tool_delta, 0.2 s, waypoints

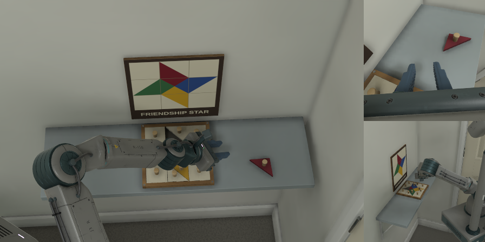R 120 1583 837, 68 62 39, 49 0 -87, 32. Camera 1641, 0 86 51, 100 0 0

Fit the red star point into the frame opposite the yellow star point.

R523537528478499517500
